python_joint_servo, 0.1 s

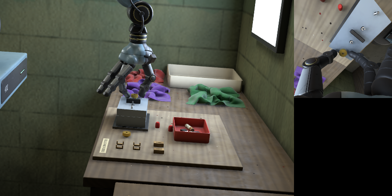R joints -74 43 -42 112 43 42 157, 516 408 903, 0 1 -100, -87 -49 -1, 34, tips 0 -30 175, 30 126 156, 0 28 177, -30 119 162. Torso joints 516. Camera 444 -1261 1326, 7 96 -26, 100 -5 7
arm.servo_j([-1.288, 0.742, -0.726, 1.953, 0.744, 0.726, 2.743])
arm.gripper.move(0.034)
arm.move_thumb(0.000, -0.030, 0.175)
arm.move_index(0.030, 0.126, 0.156)
arm.move_middle(0.000, 0.028, 0.177)
arm.move_ring(-0.030, 0.119, 0.162)
torso.move(0.516)

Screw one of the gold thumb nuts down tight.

arm.servo_j([-1.289, 0.739, -0.728, 1.954, 0.742, 0.728, 2.743])
arm.gripper.move(0.038)
arm.move_thumb(0.000, -0.031, 0.175)
arm.move_index(0.030, 0.125, 0.157)
arm.move_middle(0.000, 0.032, 0.178)
arm.move_ring(-0.030, 0.124, 0.158)
